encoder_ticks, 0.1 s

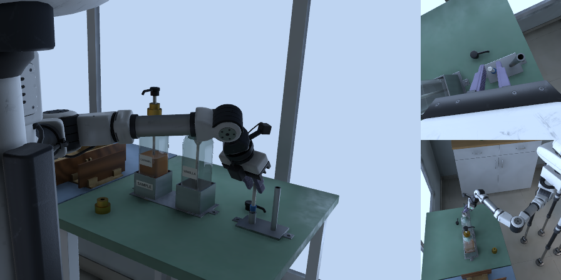R joints -27 85 85 105 122 74 -55, 805 -266 110, 53 -25 -81, -43 -90 0, 23. Torso joints 581. Base. Camera -139 -397 491, 93 25 -27, 27 -96 5
1742,3019,3015,3241,3436,2894,1426,23,581,0,0,2048

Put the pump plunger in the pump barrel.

1741,3019,3015,3242,3436,2894,1426,1,581,0,0,2048
